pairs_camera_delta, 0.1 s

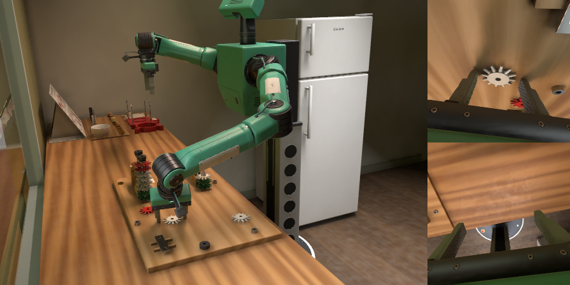R -284 -236 1710, 4 95 30, -32 -27 91, 110. L -126 221 1147, -5 71 70, -98 11 -18, 66. Base. Camera 580, -4 -95 -30

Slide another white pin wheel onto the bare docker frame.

R: position x=+0 y=+0 z=+0 rotation rx=+0.1 ry=+0.0 rz=+0.0 | L: position x=+0 y=+1 z=+0 rotation rx=+0.1 ry=+0.0 rz=+0.0 grip=-40 | base forward=+0 left=+0 turn_left=+0.0
